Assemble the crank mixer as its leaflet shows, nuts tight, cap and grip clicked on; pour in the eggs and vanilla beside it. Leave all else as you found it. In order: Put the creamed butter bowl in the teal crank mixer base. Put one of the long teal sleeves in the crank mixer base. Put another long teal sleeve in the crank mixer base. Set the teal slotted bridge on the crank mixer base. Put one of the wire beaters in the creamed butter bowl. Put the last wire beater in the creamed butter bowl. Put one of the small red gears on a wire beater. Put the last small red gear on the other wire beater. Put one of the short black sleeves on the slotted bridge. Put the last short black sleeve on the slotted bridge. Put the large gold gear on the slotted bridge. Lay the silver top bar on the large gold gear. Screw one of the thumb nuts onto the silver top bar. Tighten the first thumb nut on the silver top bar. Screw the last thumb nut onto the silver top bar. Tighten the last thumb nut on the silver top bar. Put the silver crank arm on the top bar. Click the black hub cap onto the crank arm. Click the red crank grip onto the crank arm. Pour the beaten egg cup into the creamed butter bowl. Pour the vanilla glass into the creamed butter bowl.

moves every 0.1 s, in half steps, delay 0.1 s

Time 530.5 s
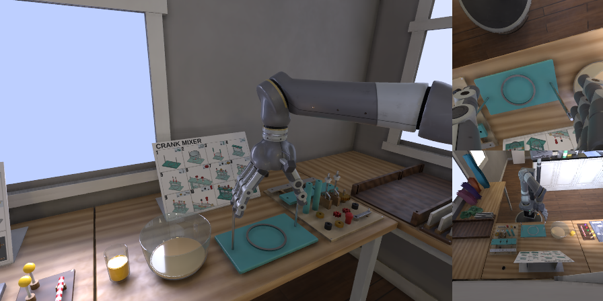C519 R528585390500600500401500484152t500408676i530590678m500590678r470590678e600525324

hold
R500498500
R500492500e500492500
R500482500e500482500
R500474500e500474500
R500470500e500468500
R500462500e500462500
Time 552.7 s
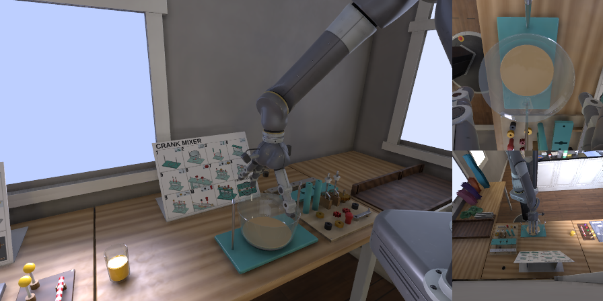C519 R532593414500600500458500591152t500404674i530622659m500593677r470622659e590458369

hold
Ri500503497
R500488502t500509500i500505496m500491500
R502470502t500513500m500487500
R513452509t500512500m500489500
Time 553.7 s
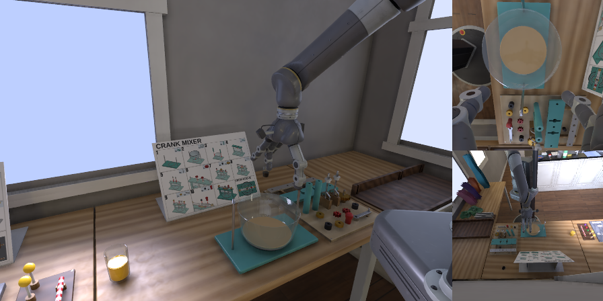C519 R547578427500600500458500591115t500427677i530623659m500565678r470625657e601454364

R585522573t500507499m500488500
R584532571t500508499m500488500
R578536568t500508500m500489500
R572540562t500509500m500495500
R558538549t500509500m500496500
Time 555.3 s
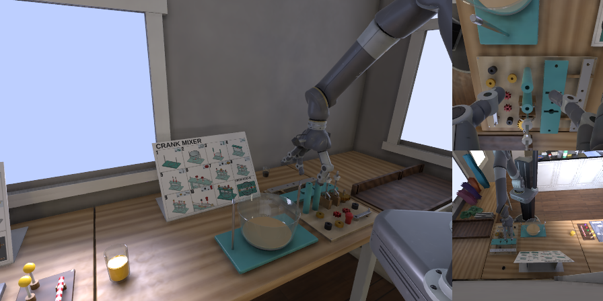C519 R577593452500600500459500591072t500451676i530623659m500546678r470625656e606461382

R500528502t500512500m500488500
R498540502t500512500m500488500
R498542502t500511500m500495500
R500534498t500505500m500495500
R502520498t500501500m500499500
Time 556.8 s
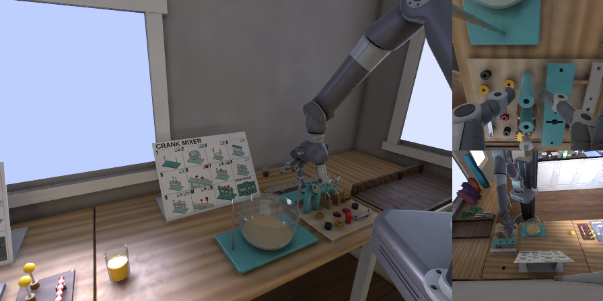C519 R577604453500600500459500591035t500470676i530624658m500528678r470623658e604465388

Rt500505500m500496500
Rt500505500m500496500
Rt500505500
Rt500505500m500496500
Rt500505500m500496500
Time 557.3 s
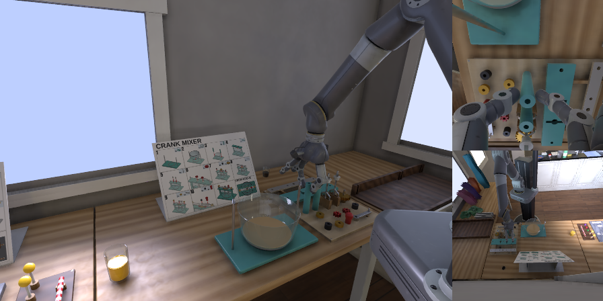C519 R577604453500600500459500591023t500476676i530624658m500522678r470623658e604465388

Rt500504499m500495499r500501499
Rt500512495i500498502m500481492r500498501
Rt500521490i500494505m500467484r500495504
Rt500524489i500491508m500464482r500492506
R500486500t500524489i500491507m500464482r500494505
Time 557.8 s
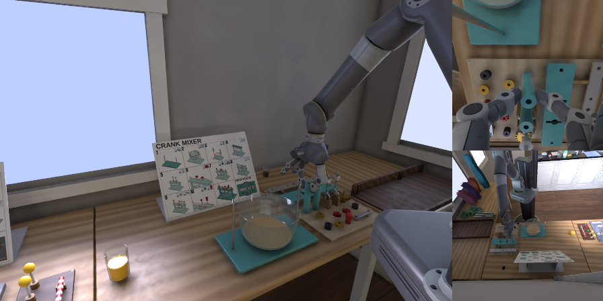C519 R577604453500600500459500591017t500480675i530620661m500520677r470616664e604465388

R500466500i500492506r500496503
R496440496i500494504r500498501
R487418491
R468410477r500498501
R442416457i500502498r500495503
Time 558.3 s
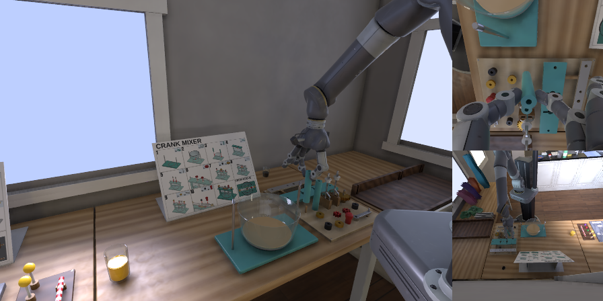C519 R574589451500600500459499591017t500480675i530605672m500520677r470608670e606461381

R425426442
R416436435m500464482r500495503
R412444433
R410450433
R408454434r500498501
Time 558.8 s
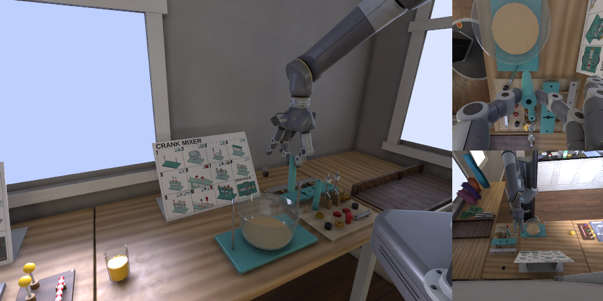C519 R552571435500600501459499591017t500480675i530602674m500520677r470603673e603454365

R408458432
R406460430
R406464430r500498501
R408466432
R410472434
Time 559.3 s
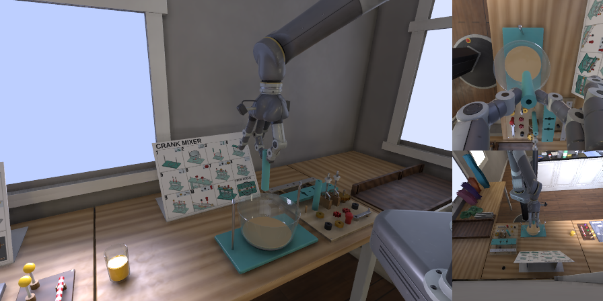C519 R526559415500600500459500591017t500480675i530602674m500520677r470601674e598452358

R421478441
R438486453
R459494469
R478498482
R489500491
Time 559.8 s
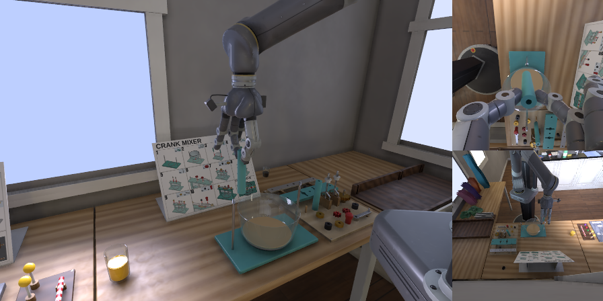C519 R508555402500600500459500591017t500480675i530602674m500520677r470600674e591454358

R494502495
hold
hold
hold
R491506493504500502500
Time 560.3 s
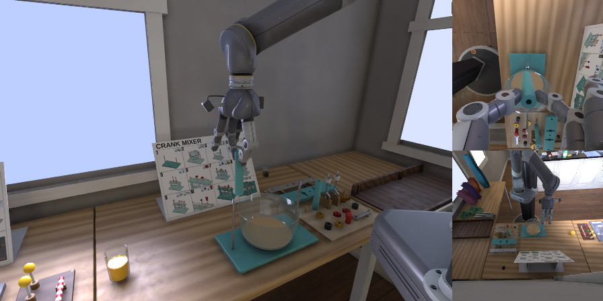C519 R507556401500600500459500591017t500480675i530602674m500520677r470600674e590454359

R481512486506500501500
R483510485506498501500
R491506493
R498506498
R500512500
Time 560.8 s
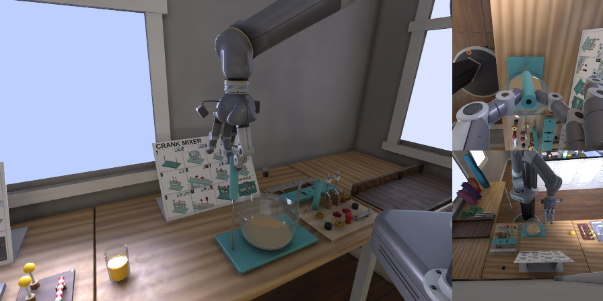C519 R504558399499600504458496591017t500480675i530602674m500520677r470600674e589454358

R500514500
R500512500
R502506500
R502502500
hold
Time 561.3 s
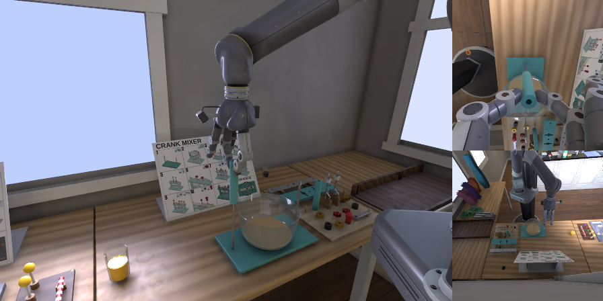C519 R504561399499600504458496591017t500480675i530602674m500520677r470600674e588455359

hold
R500516500
R500536500
R500560500
R500578500
R500586500
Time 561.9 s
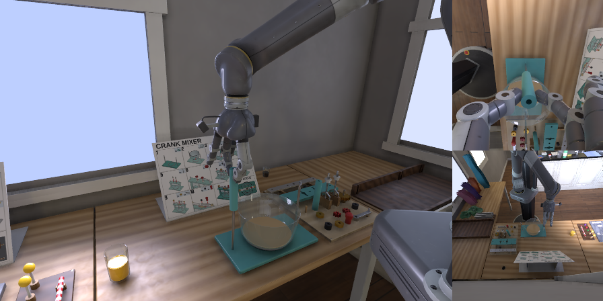C519 R504569399499600504458496591017t500480675i530602674m500520677r470600674e586457361

R500588500
R502588500
R502584500
R500568498
R500550500
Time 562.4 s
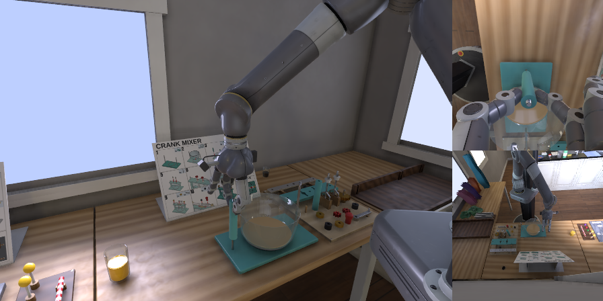C519 R504594399499600503458497591017t500480675i530602674m500520677r470600674e577463369

R500530500
R500516500
R502508500
R500506500
R500502500
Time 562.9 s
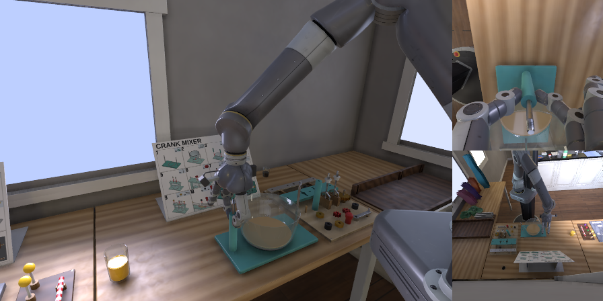C519 R504603399499600504458496591016t500480675i530602674m500520677r470600674e573467372

hold
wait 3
Rt500512496i500503498m500481493
R500498500t500500499i500501500m500499500
Rt500498500m500501500
R500494500t500498500i500501499m500502500
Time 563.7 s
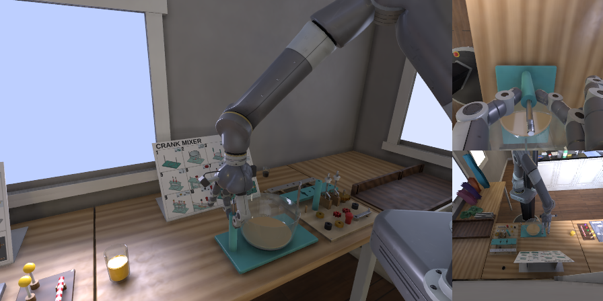C519 R504603399499600504458496591020t500479675i530601675m500521678r470600674e573467372

R500476498t500497500m500503500
R500456500t500491500i500507496m500508500r500507496
R502428500t500490500i500515490m500508500r500514491
R504410502i500517488r500519487
R513416507i500514489
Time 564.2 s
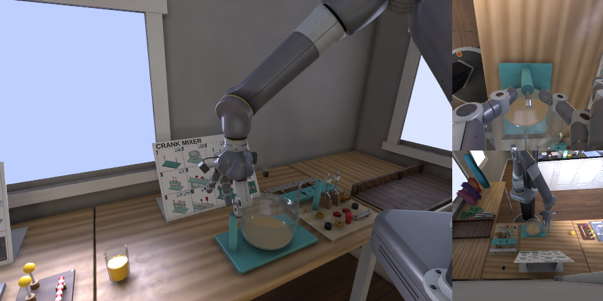C519 R504590399498600504458496591036t500470675i530611668m500529678r470609669e578463368

R526434518r500511491
R554456540i500506495
R582472561r500504496
R598482570
R601488572498502498500i500501499r500502499
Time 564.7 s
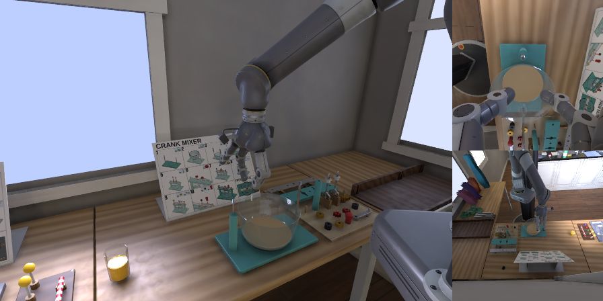C519 R518576409498600504458496591040t500467675i530624658m500531678r470623658e590456363

R601494572
R601498572498500498500
R603502571
R603506571498500498500
R601510572
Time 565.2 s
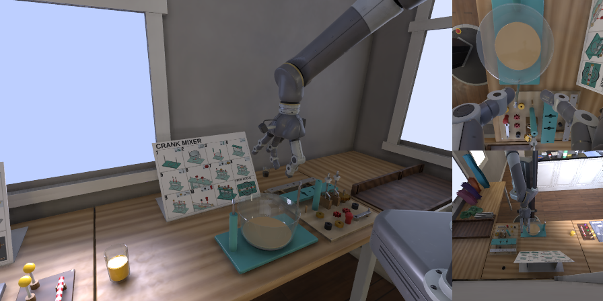C519 R547575429499600502458497591041t500467675i530625657m500531678r470625657e601453363

R599514574
R599518572498500498500
R598524570
R594534566
R585542559
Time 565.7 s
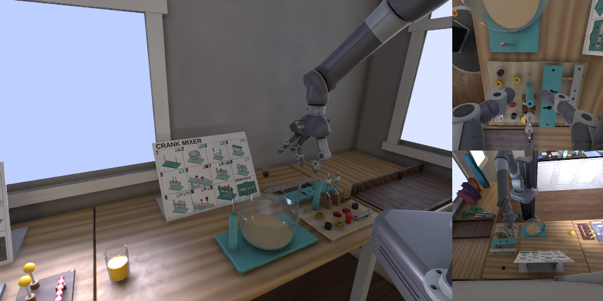C519 R575581449499600500458500591041t500467675i530625657m500531678r470625657e607456373

R564544545
R541544529e515520537
R519534514
R506520505
R500510500
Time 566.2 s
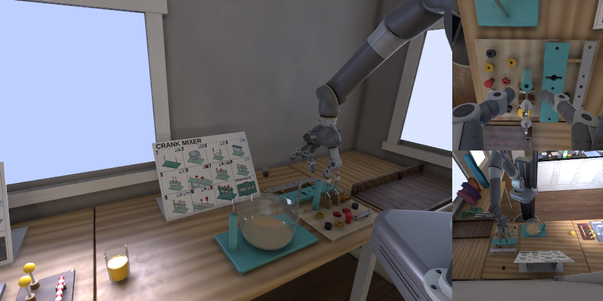C519 R588592458500600500458500591041t500467675i530625657m500531678r470625657e612462384

R500506498
hold
R500500500
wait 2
R500520500
R498538500t500503500i500498502m500495499r500499501
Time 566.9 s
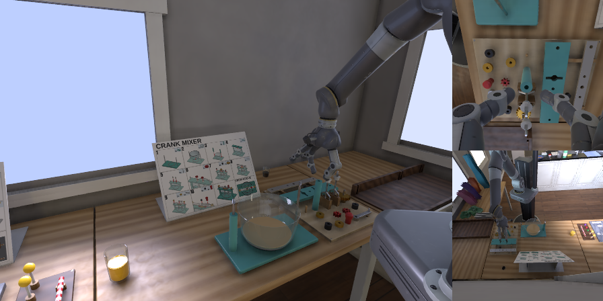C519 R588593458500600500458500591041t500467675i530625657m500531678r470625657e612462384

R498544500t500499500i500499500m500500501r500499500
R500538500t500503500i500499501m500494499r500499501
R502526498t500499501i500501499m500502501r500501499
R502516498i500504496m500502500
R500508500i500503497
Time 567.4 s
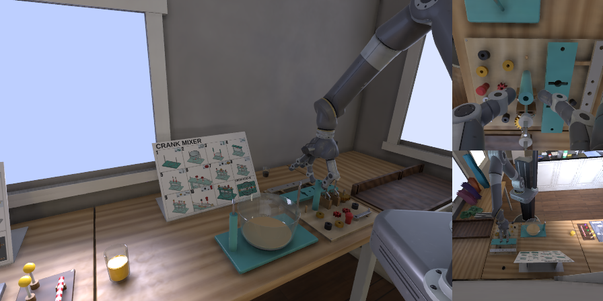C519 R588603458500600500458500591036t500469675i530622659m500527678r470625657e611466390

R500504500r500502498
Ri500504497
hold
Ri500502498
hold
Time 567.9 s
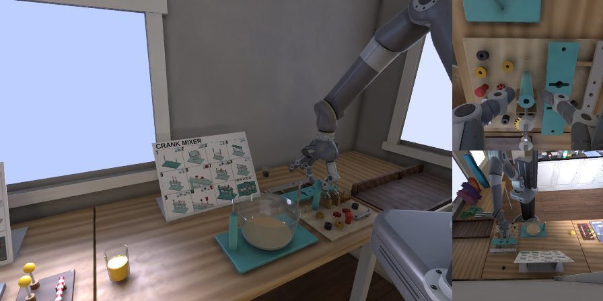C519 R588604458500600500458500591040t500467676i530624657m500531678r470623659e611466390

Rt500505500m500496500r500502498
Rt500506500m500495500
Rt500506500m500495500
Rt500506500m500495500
Rt500506500m500495500
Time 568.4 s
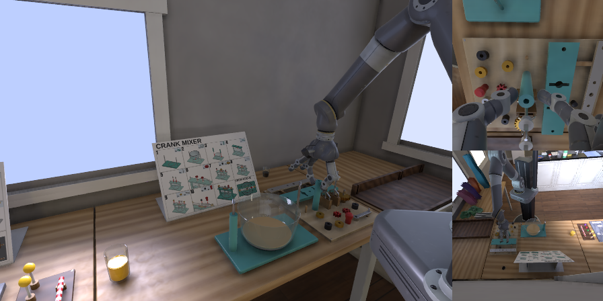C519 R588604458500600500458500591030t500473676i530625657m500526678r470622659e611466390

Rt500506500m500495500
Rt500506500m500495500
Rt500501500m500499500
Rt500509496i500496503m500485494r500501499
Rt500518492i500493506m500471487r500497502
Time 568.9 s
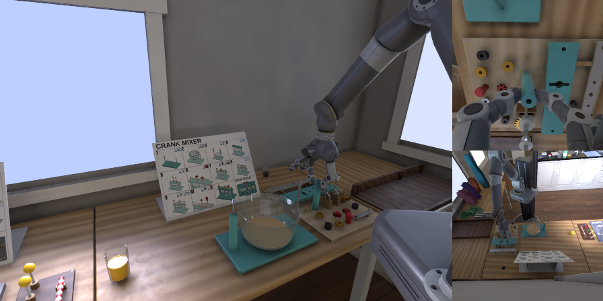C519 R588604458500600500458500591021t500478677i530625657m500522678r470622659e611466390

R500498500t500525488i500493506m500463481r500493505
R500478500i500492506r500492506
R500454500t500524489i500492506m500463481r500495504
R493434493i500492506r500498501
R484424481i500492505
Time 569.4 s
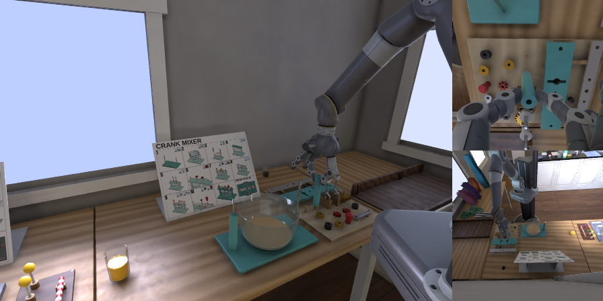C519 R587595458500600501458499591017t500480675i530612667m500520677r470608670e611463385

R467416463i500492505
R453410446i500492505r500503498
R448408438i500492505r500504497
R444410435
R444416437
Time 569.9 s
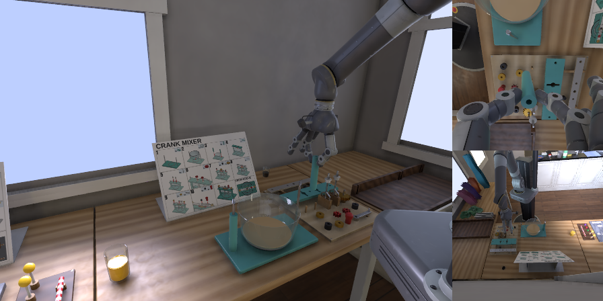C519 R577573445500600501458499591017t500480675i530601674m500520677r470603673e610454369

R447422438
R455438448
R467458461
R478476476
R487488487
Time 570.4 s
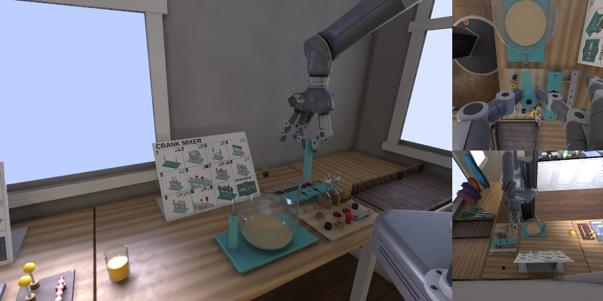C519 R564556431500600501458499591017t500480675i530599675m500520677r470602674e610449352

R493498493
R496502496498500500500
hold
R500500500
hold
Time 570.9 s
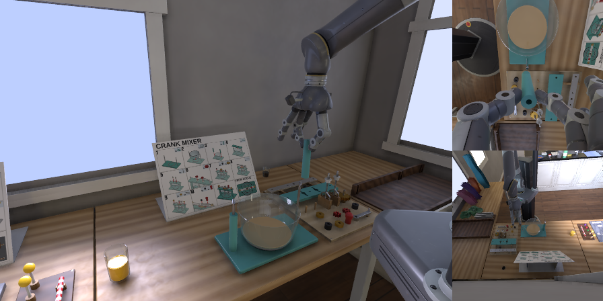C519 R563556430500600500458500591017t500480675i530599675m500520677r470602674e610449351

hold
R491506493504500502500
R483512485508500503500
R485508485
R491504493504500502500
R498508498
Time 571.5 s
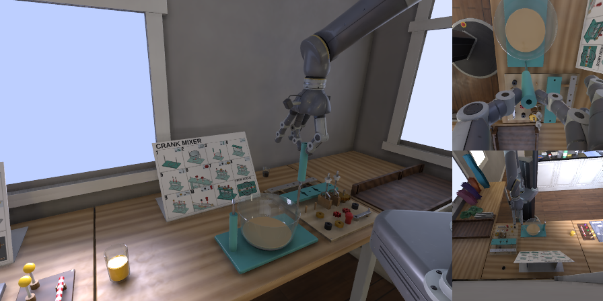C519 R560558428498600505458495591017t500480675i530599675m500520677r470602674e610448348

R500512498
R500514500
R500514500
R500508500
hold
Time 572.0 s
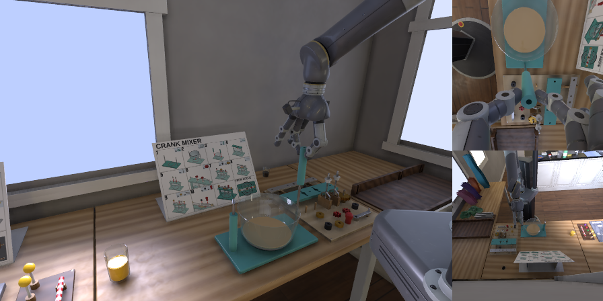C519 R560562427498600505458495591017t500480675i530599675m500520677r470602674e609449350

hold
R500516500
R502536500
R500560500
R500578500
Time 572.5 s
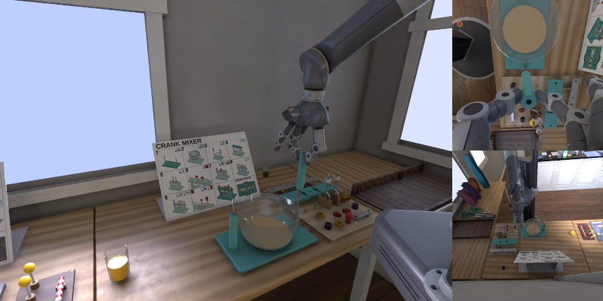C519 R560567428498600505458495591017t500480675i530599675m500520677r470602674e609449352

R500586500
R500588500
R502588498
R502584500
R502568500
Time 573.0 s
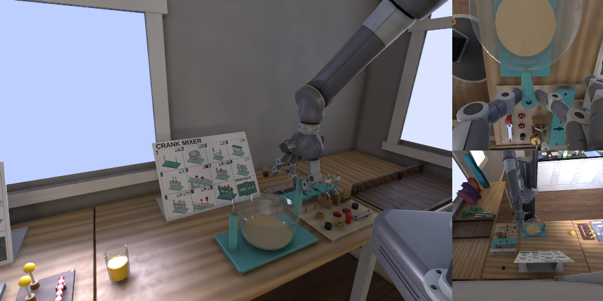C519 R560592427498600504458495591017t500480675i530599675m500520677r470602674e605454366

R500550500
R500530498
R502516498
R502508500
R500506500
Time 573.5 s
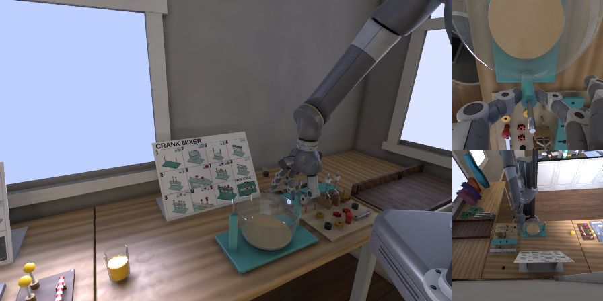C519 R560602427498600505458495591017t500480675i530599675m500520677r470602674e601458374

R500502500
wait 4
Rt500514495i500499500m500467485
Rt500498504i500497501m500493500
Rt500464509i500495502m500525508r500500499
Rt500442505i500494502m500552505r500495502
